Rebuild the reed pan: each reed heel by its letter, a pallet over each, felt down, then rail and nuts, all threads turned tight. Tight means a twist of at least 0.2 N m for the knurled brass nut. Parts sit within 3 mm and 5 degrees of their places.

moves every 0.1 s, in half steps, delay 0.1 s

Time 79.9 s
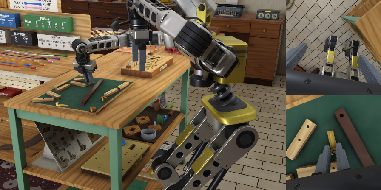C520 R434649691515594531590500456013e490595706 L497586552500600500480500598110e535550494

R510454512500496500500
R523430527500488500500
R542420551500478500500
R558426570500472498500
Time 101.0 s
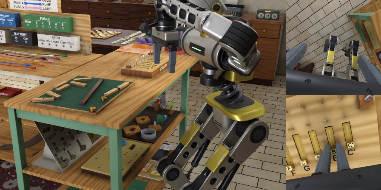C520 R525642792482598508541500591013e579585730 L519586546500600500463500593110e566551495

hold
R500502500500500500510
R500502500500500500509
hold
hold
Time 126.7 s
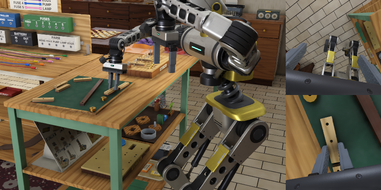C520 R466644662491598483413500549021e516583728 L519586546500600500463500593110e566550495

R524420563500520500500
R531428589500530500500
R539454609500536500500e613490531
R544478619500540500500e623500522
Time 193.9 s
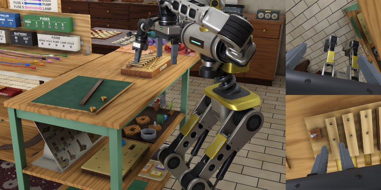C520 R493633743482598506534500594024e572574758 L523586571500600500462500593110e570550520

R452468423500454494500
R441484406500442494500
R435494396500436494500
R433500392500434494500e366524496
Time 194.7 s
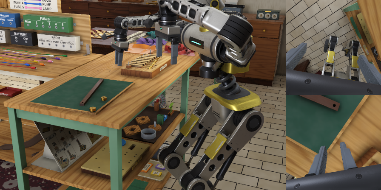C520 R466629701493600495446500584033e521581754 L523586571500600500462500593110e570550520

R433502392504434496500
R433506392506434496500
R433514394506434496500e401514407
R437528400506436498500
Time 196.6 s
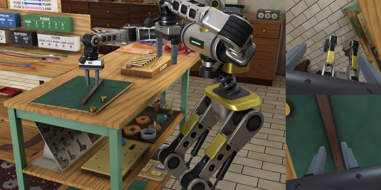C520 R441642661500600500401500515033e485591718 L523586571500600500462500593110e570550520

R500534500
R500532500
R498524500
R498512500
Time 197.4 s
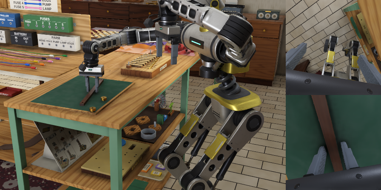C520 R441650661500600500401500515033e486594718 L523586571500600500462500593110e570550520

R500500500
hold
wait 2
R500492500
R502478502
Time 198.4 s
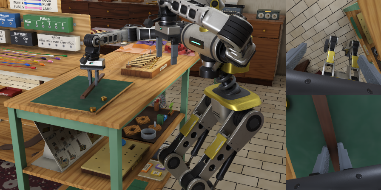C520 R443640665500600500401500516019e487590722 L523586571500600500462500593110e570550520

R553450604502508498500
R557474616500508498500
R562494622500508498500
R562500624500506498500
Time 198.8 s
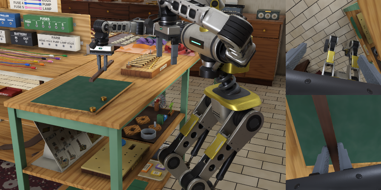C520 R455629689499600500402499522019e506584745 L523586571500600500462500593110e570550520

R562500624500506498500
R562500622500508500500
R562500620500508500500
R562500622502508498500e613480533
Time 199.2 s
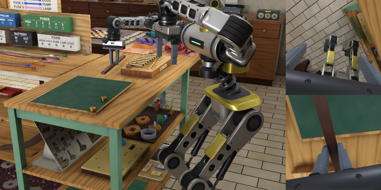C520 R468629716499600500404499527019e531579758 L523586571500600500462500593110e570550520

R562500622502508498500e609484521
R560500622500508500500e602486511
R560500622500508500500e594488503
R560500622500508500500e584492497
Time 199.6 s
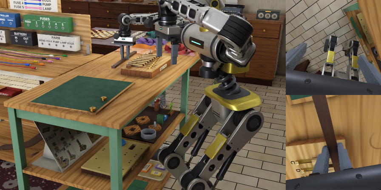C520 R479629739500600500405500532019e548576761 L523586571500600500462500593110e570550520

R560500620502508500500e572496494
R559500616502508500500
R553500604502506498500
R543502587500506498500
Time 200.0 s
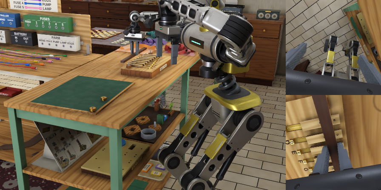C520 R492629764499600500407500537019e565575760 L523586571500600500462500593110e570550520

R530506557
R517508534502502500500
R506508516
R500506504
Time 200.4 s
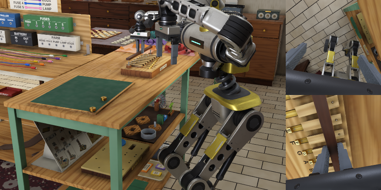C520 R500630779500600500408500540019e569574759 L523586571500600500462500593110e570550520

hold
hold
hold
R500502500
R500506500
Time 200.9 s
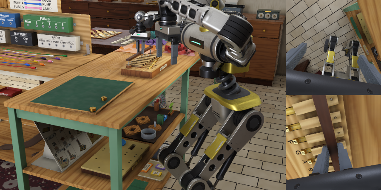C520 R499631779500600500408500540019e569574759 L523586571500600500462500593110e570550520

R500508500
R500508500
R500510500
R500510500
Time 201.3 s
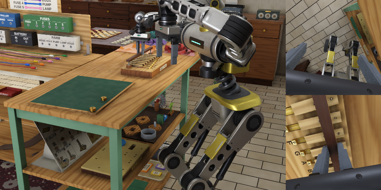C520 R499632779500600500408500540019e569575759 L523586571500600500462500593110e570550520

R500506500
R500502500
R500502500
hold
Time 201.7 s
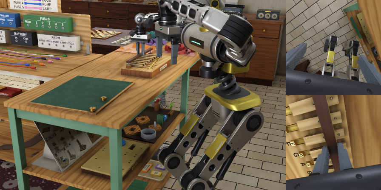C520 R499634779500600500408500540019e569575759 L523586571500600500462500593110e570550520

R500502500
hold
hold
hold
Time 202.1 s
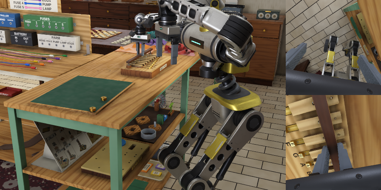C520 R499634779500600500408500540019e568575759 L523586571500600500462500593110e570550520

R500502500
R500506500e504512500
R500514500e504512500
R500520500
R500518500
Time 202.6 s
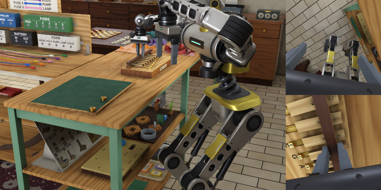C520 R499637779500600500408500540019e568576759 L523586571500600500462500593110e570550520

R500512500
hold
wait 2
R500502500500500500511
hold
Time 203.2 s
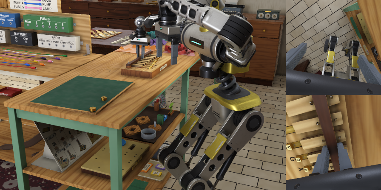C520 R499638779500600500408500540019e568577759 L523586571500600500462500593110e570550520

hold
hold
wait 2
R500492500
R500480496
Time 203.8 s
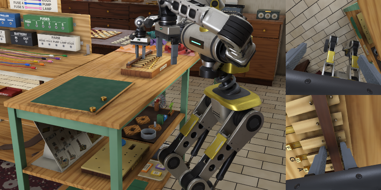C520 R499638779500600500408500540030e568577759 L523586571500600500462500593110e570550520

R495462482500494500500
R491452464500484500500
R482462437500472500500
R473482411500464500500e488500502
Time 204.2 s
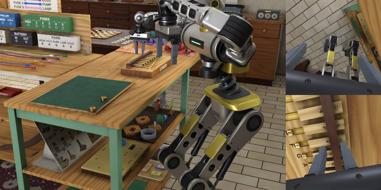C520 R498630773500600500405500532030e569575759 L523586571500600500462500593110e570550520

R465494389500456500500e472508507
R462498377500450500500e458506507
R462500371498446500500e444502508
R462502369498446498500e428512508
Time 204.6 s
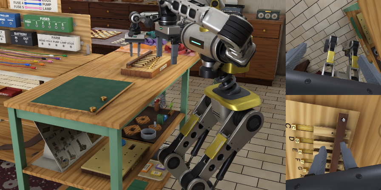C520 R490629745500600501400500494030e560575760 L523586571500600500462500593110e570551520

R460498371500448500500
R462502371500448500503
R464502371498448500500
R462500371498448500503
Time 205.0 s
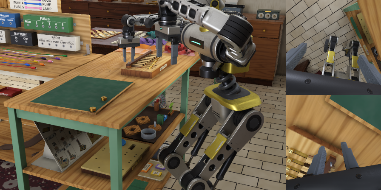C520 R481629717500600501410500456033e539578760 L523586571500600500462500593110e570550520

R462500373498446500500
R462500373500446500503
R460500371500448500500
R462500371498448500500
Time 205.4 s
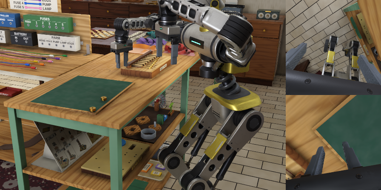C520 R473629690500600501435501424039e512583749 L523586571500600500462500593110e570550520

R462500371498448500500e391516411
R462500371500448500500e401506403
R462504371500446502500e413508393
R462512373498446502500e429512392
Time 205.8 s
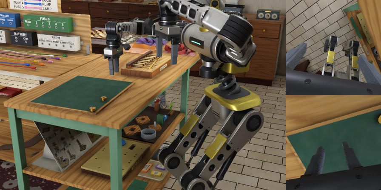C520 R465629662500600501469501405039e490586728 L523586571500600500462500593110e570550520

R464526379498450500500
R467540389500456500500
R473548413500464502500
R480548441498474502500
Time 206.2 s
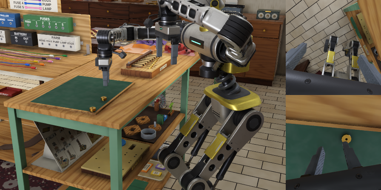C520 R459635640501600501499501400039e482588710 L523586571500600500462500593110e570550520

R489534470498486500500
R494520488
hold
hold
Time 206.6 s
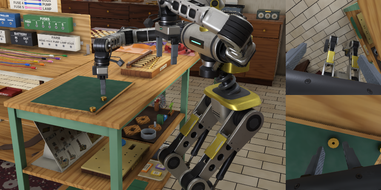C520 R457641634500600500508500400039e480591702 L523586571500600500462500593110e570550520

hold
R500502500
R500508500
R500520500
R500528500
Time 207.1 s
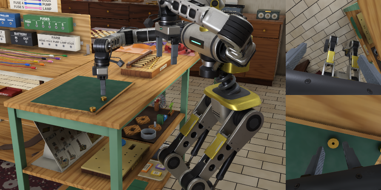C520 R457643634500600500508500400039e480592702 L523586571500600500462500593110e570550520

R502532500
R500530500
R500522500
R500514502
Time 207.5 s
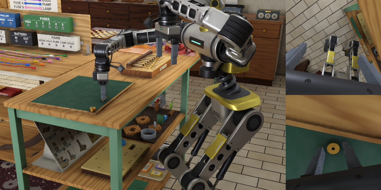C520 R457648634500600500508500400039e480594702 L523586571500600500462500593110e570550520

hold
hold
R500500500500500500461
hold
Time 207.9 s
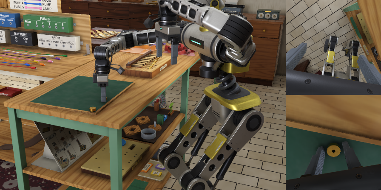C520 R457650635500600500508500400039e481595702 L523586571500600500462500593110e570550520

hold
hold
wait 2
R500492500
R500480502
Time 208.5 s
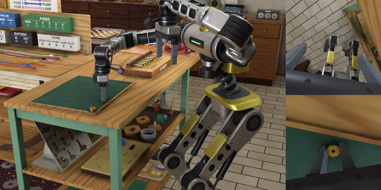C520 R457650635500600500508500400026e481595702 L523586571500600500462500593110e570550520

R502452514500502502500
R507428534
R514414562500504500500
R519418587500506500500
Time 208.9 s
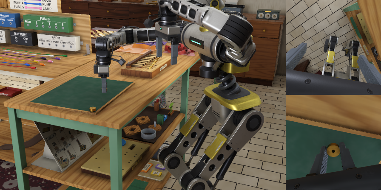C520 R458639639499600500507500400026e481591706 L523586571500600500462500593110e570550520

R523440611500508502500
R528464625500508502500
R530484631500508500500
R528496633500510500500
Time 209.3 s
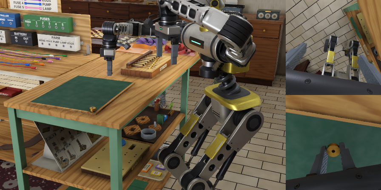C520 R464627667497600499500499400026e494585733 L523586571500600500462500593110e570550520

R528502633502510500500
R530502633502508500500
R530502633502508502500
R528500631500510502500
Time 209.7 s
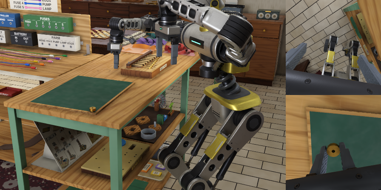C520 R469627692496600500494500400026e510583748 L523586571500600500462500593110e570550520

R528500631500510502500e615484549
R528500631502508502500
R526500627502508502500
R526500621500508500500
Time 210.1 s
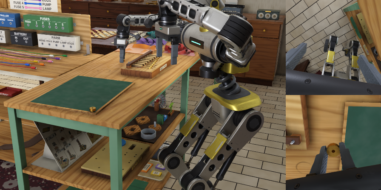C520 R475627720495600500488500401026e536579759 L523586571500600500462500593110e570550520

R521500599500508500500
R516500576502506502500
R509500546
R505498522
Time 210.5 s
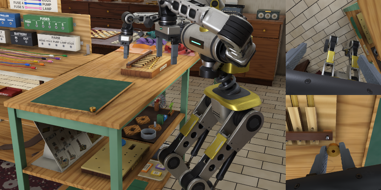C520 R480627740494600501483500401026e551576761 L523586571500600500462500593110e570550520

hold
R500500502
R500500500
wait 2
R504500498500500496500
R510502498498500494500e496508500
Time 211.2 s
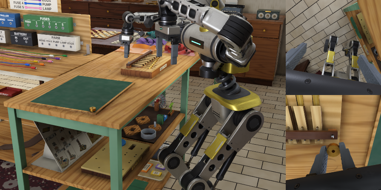C520 R480627742494600501483500401026e552576761 L523586571500600500462500593110e570550520

R514506498498500492500
R512510498498500492500
R508518500
R504522500
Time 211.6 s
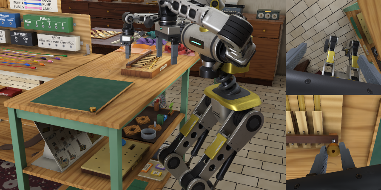C520 R482628741499600500483500401026e552577761 L523586571500600500462500593110e570550520

R502520500
R500516500
R500510500
R500508500
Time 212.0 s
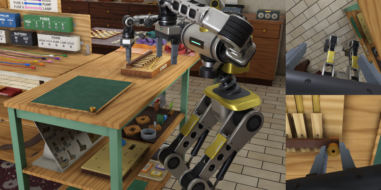C520 R483633741500600500483500401026e552577761 L523586571500600500462500593110e570550520

R500512500
R500514500
R500510500
hold
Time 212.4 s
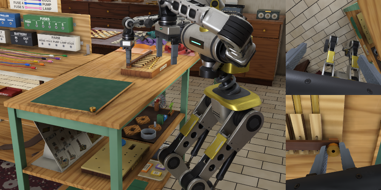C520 R483635741500600500483500401026e552576761 L523586571500600500462500593110e570550520

hold
R500506502500546500500
R500506502500590500500e500502500
R500506502500608498500
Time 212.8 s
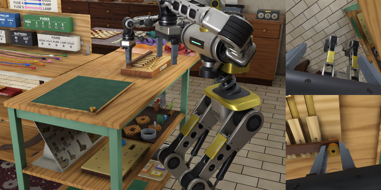C520 R483635741499600500453500412026e552576761 L523586571500600500462500593110e570550520

R500506500500610498500
R500506502500610500500e500500500
R500506502500610500500
R500506502500610500500
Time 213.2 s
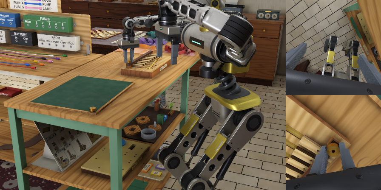C520 R483635741500600500404500472026e552576761 L523586571500600500462500593110e570550520

R500506502500610500500
R500506502500610500500e500504500
R500506502500610500500
R500506502500610500500
